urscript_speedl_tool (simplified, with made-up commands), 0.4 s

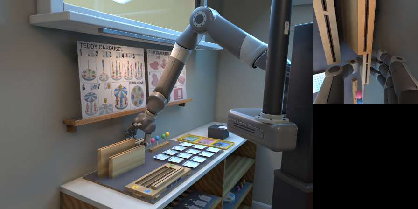R -100 390 1297, -42 87 27, -72 -50 48, 17, tips 0 -21 175, 30 19 177, 0 19 177, -30 19 177. Base. Camera 478, 0 14 99, 100 -3 0

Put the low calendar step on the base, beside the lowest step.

speedl(in_tool([-0.020, -0.010, -0.005, 0.06, -0.07, 0.13]), a=5)
rq_move(251)
set_thumb([0.000, 0.000, 0.000])
set_index([0.000, 0.000, 0.000])
set_middle([0.000, 0.000, 0.000])
set_ring([0.000, 0.000, 0.000])
set_base([0.000, 0.000, 0.000])
